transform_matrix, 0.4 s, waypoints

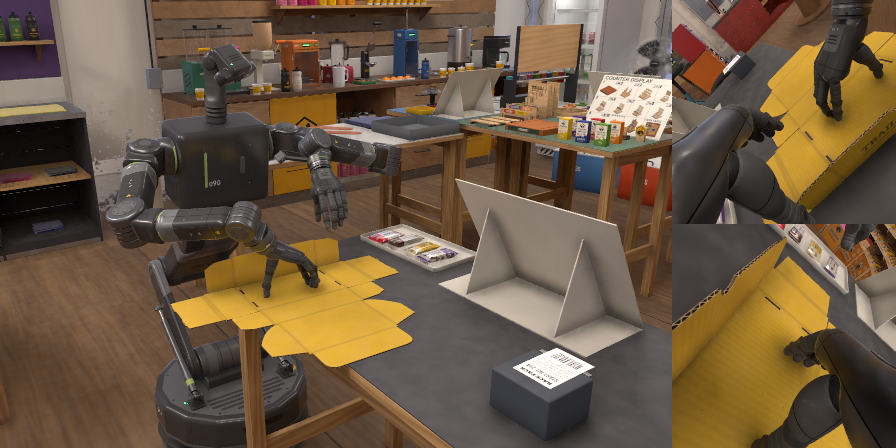R 572 -51 15, 2 3 -100, 0 100 3, 96, tips 16 -11 122, 21 104 125, 4 104 125, -13 105 122, -28 103 103. L 478 108 128, 15 -4 -99, -95 26 -16, 96, tips 15 12 123, 21 -105 124, 4 -106 126, -12 -106 122, -28 -102 104. Base. Camera 1794 -678 643, -80 50 -32, 53 84 -2
right matrix: -1.000 0.005 0.019 0.572 0.006 1.000 0.031 -0.051 -0.019 0.031 -0.999 0.015; gripper: 0.096; thumb: 0.016 -0.011 0.122; index: 0.021 0.104 0.125; middle: 0.004 0.104 0.125; ring: -0.013 0.105 0.122; little: -0.028 0.103 0.103
left matrix: -0.268 -0.951 0.152 0.478 -0.963 0.264 -0.043 0.108 0.001 -0.158 -0.987 0.128; gripper: 0.096; thumb: 0.015 0.012 0.123; index: 0.021 -0.105 0.124; middle: 0.004 -0.106 0.126; ring: -0.012 -0.106 0.122; little: -0.028 -0.102 0.104
base: 0.000 0.000 0.000

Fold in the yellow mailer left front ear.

right matrix: -1.000 0.002 0.000 0.569 0.002 1.000 0.001 -0.054 0.000 0.001 -1.000 -0.003; gripper: 0.086; thumb: 0.017 -0.007 0.123; index: 0.021 0.105 0.124; middle: 0.005 0.099 0.127
left matrix: -0.280 -0.951 0.131 0.470 -0.958 0.267 -0.105 0.114 0.065 -0.155 -0.986 0.125; gripper: 0.090; thumb: 0.015 0.004 0.124; index: 0.021 -0.097 0.125; middle: 0.004 -0.097 0.125; ring: -0.012 -0.098 0.122; little: -0.028 -0.094 0.107
